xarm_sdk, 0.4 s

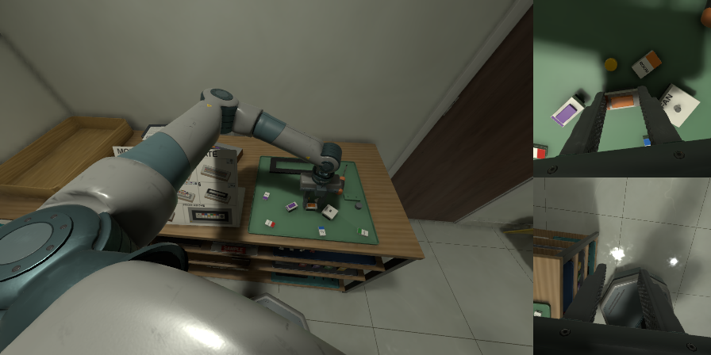R 405 -498 240, 0 1 -100, -94 -35 -1, 44. L 551 50 35, 0 0 -100, 39 -92 0, 45. Base. Head 27 50. Camera 123 33 668, 57 29 -77, 45 -89 0
right.set_servo_cartesian([404.9, -497.9, 240.4, -179.7, 0.2, -69.6])
right.set_gripper_position(295)
left.set_servo_cartesian([550.6, 50.1, 35.2, -179.8, 0.1, 23.0])
left.set_gripper_position(296)
base.move(0.0, 0.0, 0.0)
head.move(27.0, 49.9)

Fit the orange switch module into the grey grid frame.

right.set_servo_cartesian([404.9, -498.0, 240.3, -179.7, 0.2, -69.6])
left.set_servo_cartesian([550.8, 51.0, 58.3, -179.7, 0.2, 22.5])
left.set_gripper_position(230)
base.move(0.0, -0.2, 0.0)
